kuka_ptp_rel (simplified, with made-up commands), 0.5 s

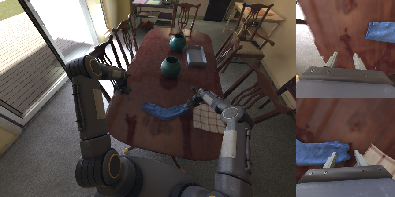R joints 7 86 18 39 -30 47 -32, 699 -101 766, 19 26 -95, 67 -74 -7, 58. L joints 19 49 -2 77 -23 49 -16, 540 376 872, 0 0 -100, -18 -98 0, 50. Torso joints 569. Base. Camera 47 25 1577, 59 20 -78, 32 -95 0

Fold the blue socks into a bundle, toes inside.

R: PTP_REL {A1 0.00, A2 2.76, A3 -0.05, A4 -2.78, A5 0.14, A6 -0.23, A7 -0.89}
L: PTP_REL {A1 -0.01, A2 0.11, A3 0.00, A4 -0.16, A5 0.01, A6 0.09, A7 -0.01}
